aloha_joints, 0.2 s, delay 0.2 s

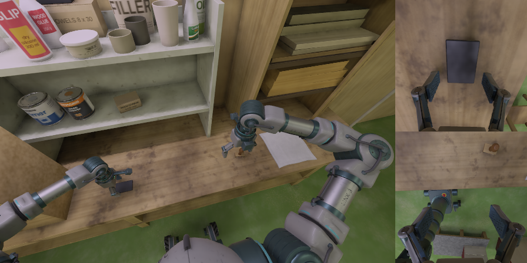R joints 127 61 -100 123 -67 97 -117, 376 -251 242, 0 0 -100, 0 -100 0, 96. L joints 100 59 -112 109 -92 73 -41, 458 302 6, -1 0 -100, -100 1 1, 76. Torso joints 306. Base. Head -14 51. Camera 107 -18 781, 60 -15 -78, -25 -97 0
[1.754, 1.033, -1.957, 1.899, -1.608, 1.274, -0.720, 0.79, 2.214, 1.057, -1.739, 2.148, -1.161, 1.694, -2.049, 1.00, 0.306, 0.000, 0.000, 0.000, -0.251, 0.897]

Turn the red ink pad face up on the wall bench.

[1.726, 1.027, -1.964, 1.889, -1.631, 1.247, -0.718, 0.79, 2.214, 1.057, -1.739, 2.148, -1.161, 1.694, -2.049, 1.00, 0.306, 0.000, 0.000, 0.000, -0.251, 0.897]
